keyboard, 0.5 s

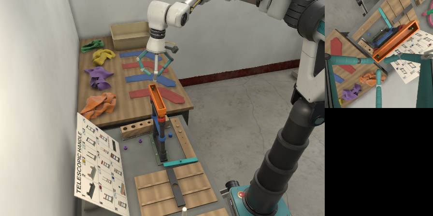R -49 567 848, -12 99 -7, -83 -13 -55, 30, tips 0 -21 168, 19 11 168, -18 10 168. Base. Camera 951, -1 65 76, 100 2 0

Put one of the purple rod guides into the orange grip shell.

> d1 r1 s4 B 3 -30 3.4
